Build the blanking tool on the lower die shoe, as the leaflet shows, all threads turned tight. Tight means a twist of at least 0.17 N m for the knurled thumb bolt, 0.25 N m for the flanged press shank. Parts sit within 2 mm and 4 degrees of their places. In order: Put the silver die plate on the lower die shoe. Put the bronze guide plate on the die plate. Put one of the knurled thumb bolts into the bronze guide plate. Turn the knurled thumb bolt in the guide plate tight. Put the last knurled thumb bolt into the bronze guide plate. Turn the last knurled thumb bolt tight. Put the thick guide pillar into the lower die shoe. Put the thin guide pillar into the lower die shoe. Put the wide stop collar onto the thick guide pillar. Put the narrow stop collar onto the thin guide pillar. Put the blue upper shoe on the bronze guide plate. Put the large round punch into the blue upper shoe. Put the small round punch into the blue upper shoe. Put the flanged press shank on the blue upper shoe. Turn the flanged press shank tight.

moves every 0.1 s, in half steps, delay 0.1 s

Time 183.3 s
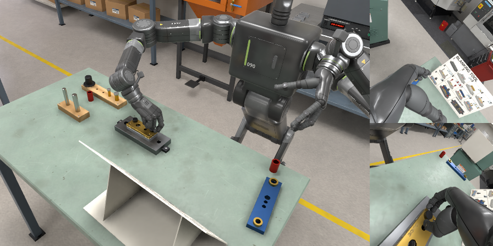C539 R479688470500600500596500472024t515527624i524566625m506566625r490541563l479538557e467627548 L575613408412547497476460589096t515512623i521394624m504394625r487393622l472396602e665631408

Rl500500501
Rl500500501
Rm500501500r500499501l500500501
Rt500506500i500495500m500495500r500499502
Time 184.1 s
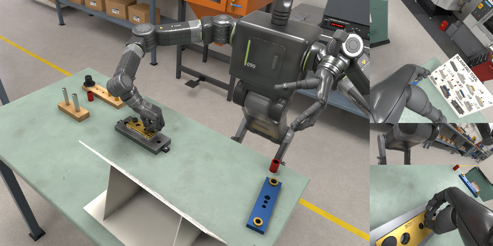C539 R479689470500600500600500493018t515530625i524562625m507563625r490540566l478539559e467628542 L575613408412547497476460589096t515512623i521394624m504394625r487393622l472396602e665631408

R502498502500516500500
R502498502500524500500t502515496i498495498m500493497r500500499e497492522
R502498502500532500500t503527491i497491496m500488495r500500497l501501498
R502498500500538500500t503529489i498490495m500487494
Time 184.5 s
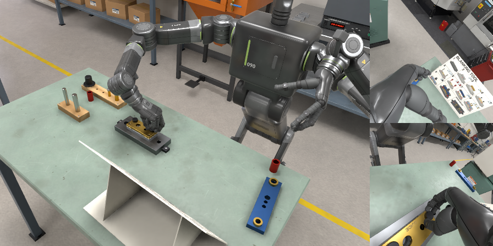C539 R479689471500600500598500481015t515531624i524559626m506563625r490540566l478539559e467627546 L575613408412547497476460589096t515512623i521394624m504394625r487393622l472396602e665631408

R502498498500540500500t503526490i498489495r500500497l501501497
R502498498500540500500i498489496r500500497
R502498498498540500500r500500497l500500498
R500498498498538500500i498490496r500500497l500500498
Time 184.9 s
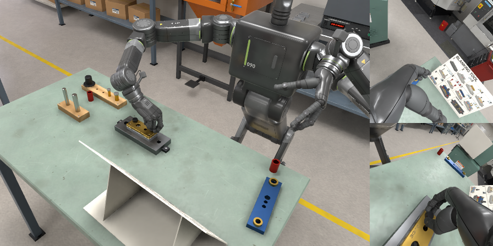C539 R479689471500600500590500457013t515533624i524558625m506563625r490540563l479540556e467626553 L575613408412547497476460589096t515512623i521394624m504394625r487393622l472396602e665631408

R500498498500538500500t503527489i498489496m499486494r500500497l500500498e501492531
R500498498500540500500t503530487i497487495m499484493l500501498
R500498498500540500500i497488495r500501497l500501498
R500498498498538500500l500501498
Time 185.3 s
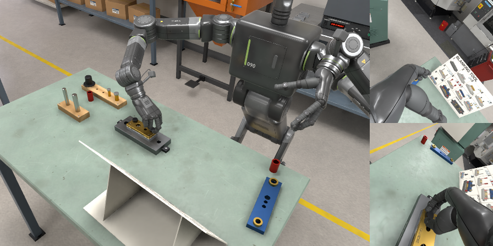C539 R479689471500600500572500431012t515533624i524558625m506562625r490540559l479540554e467625560 L575613408412547497476460589096t515512623i521394624m504394625r487393622l472396602e665631408

R498498498498538502500t505533485i497486494m500483492l500501498
R498496498500532502500t506535483m500482491r499501499
R498496498500518500500i497485494
Rm498481491r499501499
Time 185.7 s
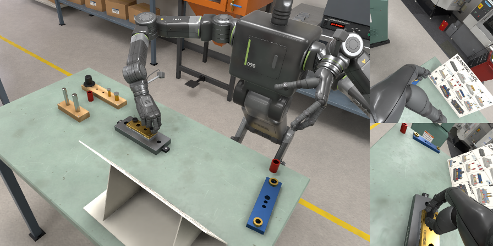C539 R479689471500600500551500414012t513533624i523558625m507563625r490541557l478542551e468624565 L575613408412547497476460589096t515512623i521394624m504394625r487393622l472396602e665631408

hold
hold
R497498495500516502500e500488502
R497498495500532502500
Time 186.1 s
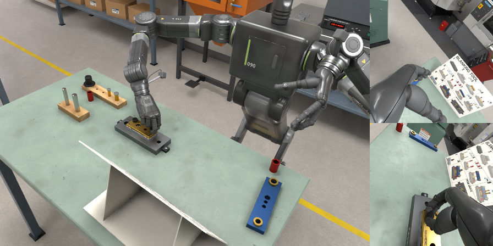C539 R480689471500600500549500413012t512534624i523557625m504563625r490542556l478542551e468624566 L575613408412547497476460589096t515512623i521394624m504394625r487393622l472396602e665631408

R497498497500538502500
R495498497500536500500
R495498497500522500500
Rt510534484r500501500
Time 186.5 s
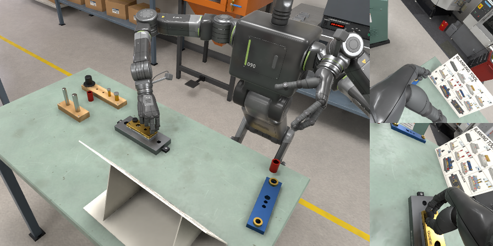C539 R480689471500600500530500405011t511534624i523557625m504563625r490542556l478542551e468622568 L575613408412547497476460589096t515512623i521394624m504394625r487393622l472396602e665631408

hold
hold
R493498496500518502500
R493498496500532502500
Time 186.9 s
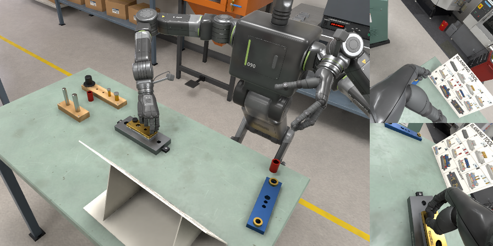C539 R480689471501600500524500403011t511534624i523557625m504563625r490543556l478542551e468622569 L575613408412547497476460589096t515512623i521394624m504394625r487393622l472396602e665631408

R493498496500538502500
R493498496502538500500
R492498498502524500500t512535483i498487494m501481490
R492498498500510502500
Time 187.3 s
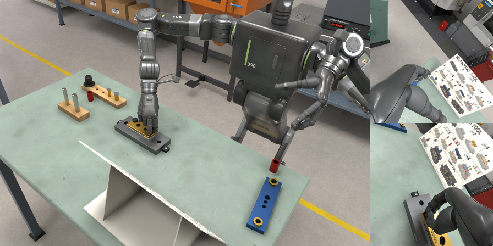C539 R480689470501600500500500400011t510534624i523556625m505563625r490543556l478542551e468622570 L575613408412547497476460589096t515512623i521394624m504394625r487393622l472396602e665631408

hold
Rt513535483m497479489
Rt510527489i497491496m497484493
R494496499t503509498i499497499m500494498
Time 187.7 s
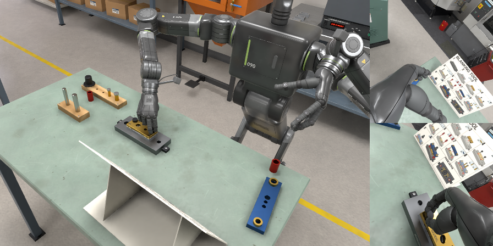C539 R480689470501600499496499400011t511534624i525556624m507563625r490543556l478542551e468622570 L575613408412547497476460589096t515512623i521394624m504394625r487393622l472396602e665631408

R495494497t500499500i500501500m505502501
R497492497t500498500m503502500
R498492500i499501500m502503500
Rt500499500i499501500m501503500
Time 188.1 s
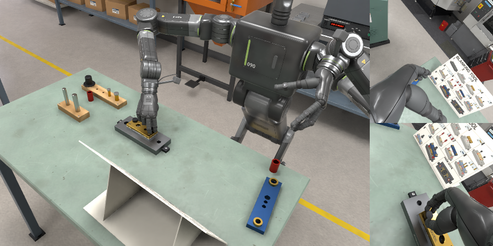C539 R479688470500600499496499400016t511530624i526558625m507564625r490543556l478542551e468622570 L575613408412547497476460589096t515512623i521394624m504394625r487393622l472396602e665631408

R500498502t500495500i500506500m501506500r500499501l500499501
Rt502493500i500510500m499505500r500499504
Rt503495500i499510500m499502500l501498505
Rt503499500i499505500m498499500r500499507l501499504
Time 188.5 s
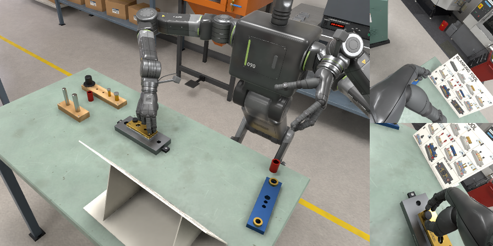C539 R479688470500600499496499400026t512526624i525564625m508569625r490542558l478541552e468621570 L575613408412547497476460589096t515512623i521394624m504394625r487393622l472396602e665631408

Ri499500500
Rr500499505l501499503
R502500498r500500502
Rr500500502l500499502
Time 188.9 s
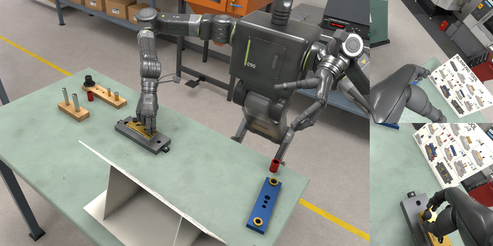C539 R479688470500600500496500400029t514525624i524569625m506569625r490541564l479540556e468621570 L575613408412547497476460589096t515512623i521394624m504394625r487393622l472396602e665631408

Rl500500502
hold
hold
R500500502500494500500t501501500m500499500
R497502503500484500500t501508499i499497500m500496499r500500498l500501499
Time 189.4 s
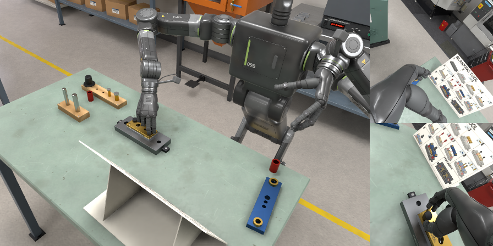C539 R479688470500600500496500400028t514525624i524568625m506569625r490541566l479539559e468622570 L575613408412547497476460589096t515512623i521394624m504394625r487393622l472396602e665631408

R497502503500464500500t501502500i499500500m500499500r500500499l500501500
R500498502500446500500t501508498i499496499m500496498r500500498l500500499
R500496500500434500500t500497501i500500501m500500501r500500501l500500501
R500498498500430500500e494502470
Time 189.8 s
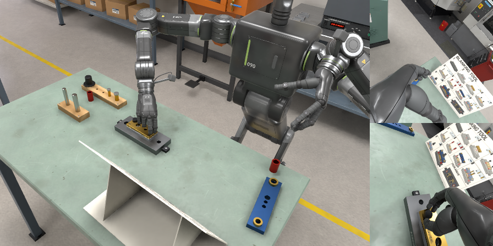C539 R479688470500600500514500401022t515530624i523567625m506566625r490541565l478539559e468622569 L575613408412547497476460589096t515512623i521394624m504394625r487393622l472396602e665631408

R502498498500426500500
R502498498500422500500
R502500500500422500500
R500500500500424500500
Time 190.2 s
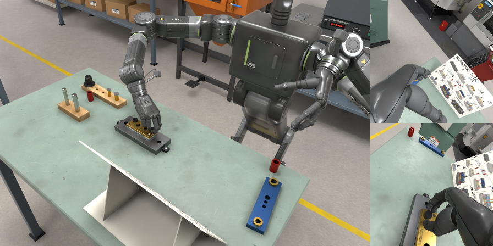C539 R479688470500600500567500426024t515527625i523566626m506566626r490541566l478539560e467624561 L575613408412547497476460589096t515512623i521394624m504394625r487393622l472396602e665631408

R500500500500448500500
hold
R502500502500496500500
hold
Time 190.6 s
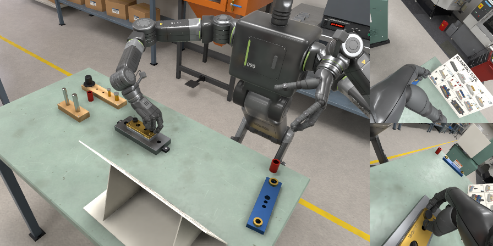C539 R479689470500600500589500455024t515527625i523566626m506566626r490541566l478539560e467626552 L575613408412547497476460588096t515512623i521394624m504394625r487393622l472396602e665631408

Rt500503500i500496500m500497500
R502498502t500506500i500493500m500494500
R503498503t500506500i500493500
R503498503500504502500t500506499i500493499
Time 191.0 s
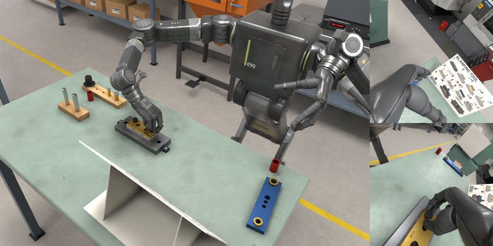C539 R479689470500600500590500456019t515530625i523563626m506564626r490541566l478539560e467626552 L575613408412547497476460589096t515512623i521394624m504394625r487393622l472396602e665631408

R503498503500506500500t501511496i499494497m500494497r500500499l501500499
R502498502500512500500t502525490i498488495m499488494r500500497l501500498
R502498502500520500500t505536483i497483493m499482491l501500497e500492518
R502498500500526500500t505536483i497483493r500500497
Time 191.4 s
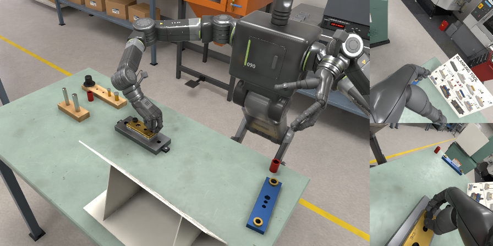C539 R479689470500600500587500451014t515531624i524559625m506561626r490541565l479539559e467626554 L575613408412547497476460588096t515512623i521394624m504394625r487393622l472396602e665631408

R502496500500528500500m499482491r500500497l501500498
R502496500500530500500r500500497l501500498
R502496498498532500500r500500497l500500498
R500496498498522500500t509535484r500500497l500500498
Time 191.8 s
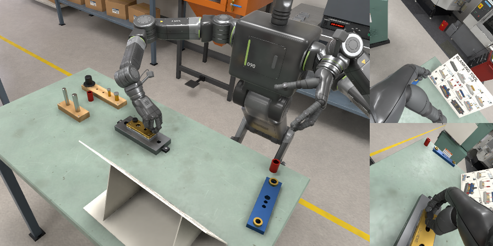C539 R479689471500600500576500435012t512533624i524558625m505562625r490540561l479539556e467625558 L575613408412547497476460589096t515512623i521394624m504394625r487393622l472396602e665631408

hold
R500496498500502502500t512535483i497486494m500481490r500501497l500501498
hold
hold
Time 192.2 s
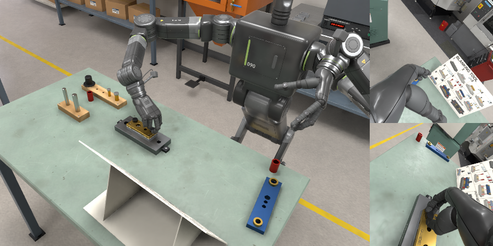C539 R479689471500600500569500428012t510533624i524557625m505562625r490540559l479540553e467624561 L575613408412547497476460589096t515512623i521394624m504394625r487393622l472396602e665631408

R500496498500516500500t512535483i497485494m501482491r500501499l500501499
R500496498500532500500
R502496498500538500500e503486525
R502496498500536500500t513535483i495485493m499481490r499501499l500501499
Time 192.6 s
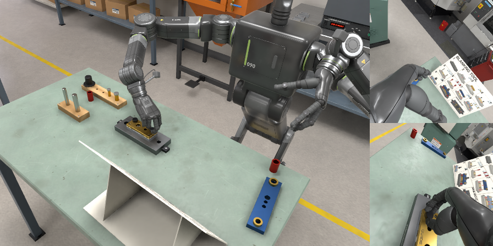C539 R479689470500600500561500421011t511533624i525557625m506562625r490542557l478541552e467624563 L575613408412547497476460589096t515512623i521394624m504394625r487393622l472396602e665631408

R502496498500524500500
hold
Rt517535483m496479489
Rt519535483m495478489
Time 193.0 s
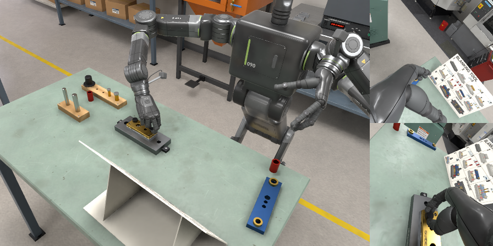C539 R479689471500600500547500412011t508533623i525556624m510563625r490542556l478542551e468622565 L575613408412547497476460589096t515512623i521394624m504394625r487393622l472396602e665631408

R498496498500504502500
R498496498500516502500t520536482r500501500
R498496498500528500500
R498496498500522500500t521536481m494477488
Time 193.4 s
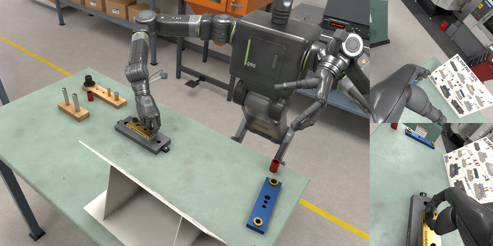C539 R479689470500600500543500410011t509533623i525556624m511563625r490543556l478542551e468622566 L575613408412547497476460589096t515512623i521394624m504394625r487393622l472396602e665631408

hold
hold
Rt493519491i497486494m497483492
Rt491515493i498485494m498488494
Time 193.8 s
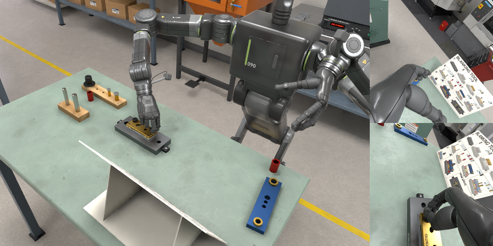C539 R480688469500600499534499406000t529551617i523556624m507555623r490543556l478542551e468622566 L575613408412547497476460588096t515512623i521394624m504394625r487393622l472396602e665631408

R493496513
R495492513
Ri497483493
hold
